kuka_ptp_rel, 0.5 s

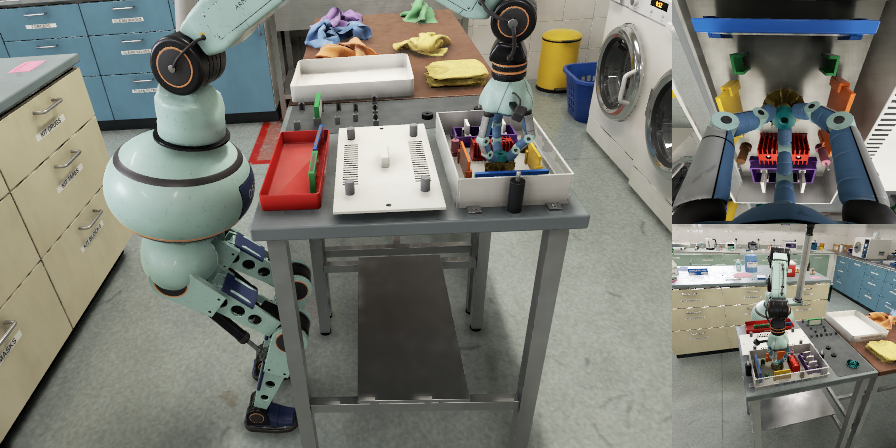R joints 17 40 69 4 61 -166, 571 -174 45, 0 1 -100, -85 53 0, 21, tips 0 -18 146, 17 9 147, -15 10 146. Torso joints 202. Base. Camera 276 -1119 513, -3 84 -54, 100 -1 -7

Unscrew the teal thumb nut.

PTP_REL {A1 -0.04, A2 0.08, A3 -0.08, A4 -0.12, A5 0.08, A6 2.38}
GRIP(28.6)
SET_thumb({thumb_x 0.0, thumb_y -13.6, thumb_z 4.1})
SET_index({index_x 16.4, index_y 11.3, index_z 7.4})
SET_middle({middle_x -15.8, middle_y 7.0, middle_z 6.1})
